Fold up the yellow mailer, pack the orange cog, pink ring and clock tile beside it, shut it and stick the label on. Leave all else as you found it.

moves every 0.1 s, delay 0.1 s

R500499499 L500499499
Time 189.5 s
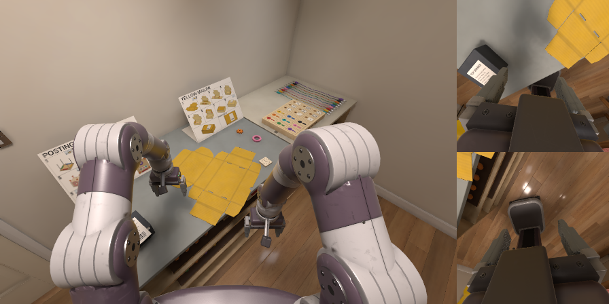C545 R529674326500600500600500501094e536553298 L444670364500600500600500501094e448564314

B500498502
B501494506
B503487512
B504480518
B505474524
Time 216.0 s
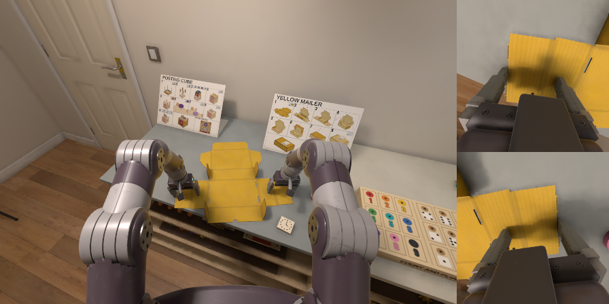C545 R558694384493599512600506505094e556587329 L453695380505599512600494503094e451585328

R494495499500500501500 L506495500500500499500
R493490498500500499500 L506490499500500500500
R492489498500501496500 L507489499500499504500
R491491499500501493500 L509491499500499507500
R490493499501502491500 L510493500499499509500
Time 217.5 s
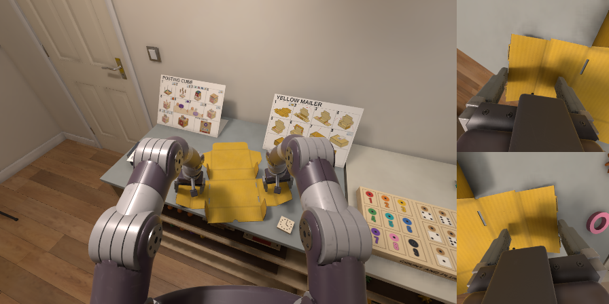C545 R556688385516598513599483502094e547583328 L455689381483598511598517505094e460582327

R506507499500499517500 L494506499501501483500
R504505499501500510500 L496505499501500490500
R503504499 L498505499
R501502499
R500500499500500500500
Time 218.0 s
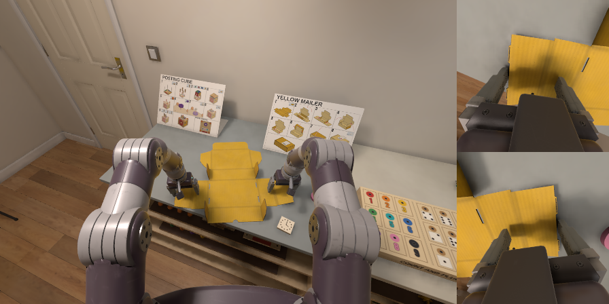C545 R559692384493599512600507504094e557586329 L453693380506599512600493504094e451583327

hold
hold
R496500499 L504501499
R493500499 L509500499
R493494499500499501500 L509494499500501499500
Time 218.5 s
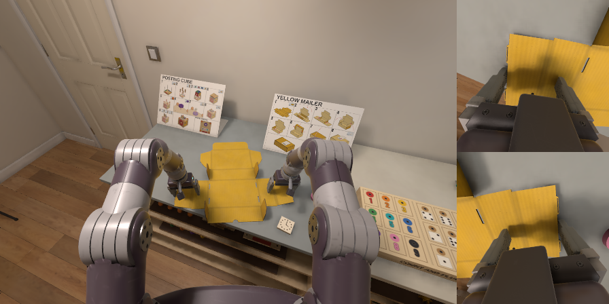C545 R558693384493599512600507504094e556586329 L454694380506599512600493504094e451584327

R492488498500499503500 L509488499500501497500
R489485498500499504500 L511486499500501496500
R488486498499499505500 L512486499500501495500
R487487498499499506500 L513487499500501494500
R487486499499499506500 L512486500500500494500
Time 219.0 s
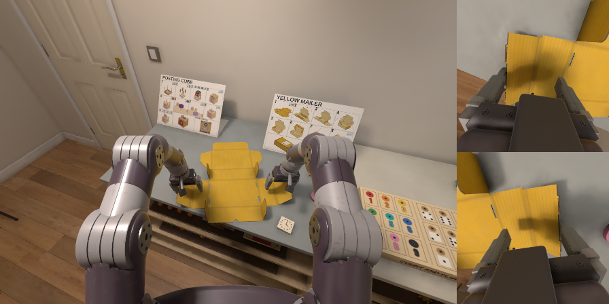C545 R555686384488599512599511505094e555582327 L458687380510599513599489503094e452580326

R489478498 L510478499500500496500
R491471498500500502486 L509470499500501498486
R490471498500500500500 L510470499500501500500
R487475499500500499480 L512475500500500501479
R484478499500500497500 L515478500500499503500
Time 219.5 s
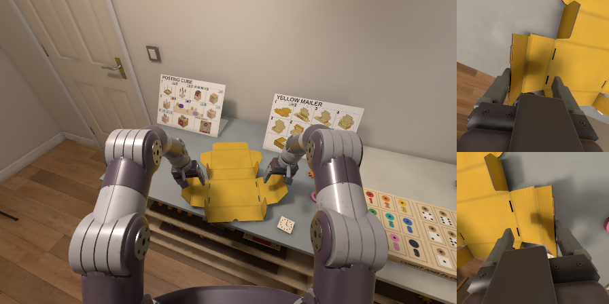C545 R549673384485598512599514505065e553574323 L463674380514598513599486502065e454572321

R481480499500500496485 L518480501500499504485
R478483499500500496500 L523483500500500504500
R474486498500500496489 L526486500500500504489
R472491498 L528491501
R472494498500500499496 L528495500499500501496
